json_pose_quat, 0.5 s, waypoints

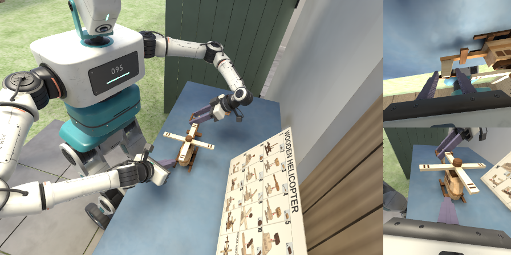R 397 6 38, 3 81 -58, 100 -3 0, 0. L 341 241 85, -67 -22 -71, 31 -95 0, 55. Base. Camera 691 -408 733, -35 63 -69, 82 57 11
{"right": {"position": [0.397, 0.006, 0.038], "rotation": [0.316, -0.640, -0.619, -0.328], "gripper": 0.000}, "left": {"position": [0.341, 0.241, 0.085], "rotation": [0.060, 0.912, 0.145, -0.378], "gripper": 0.055}, "base": [0.000, 0.000, 0.000]}

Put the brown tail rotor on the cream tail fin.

{"left": {"position": [0.348, 0.244, 0.085], "gripper": 0.045}}
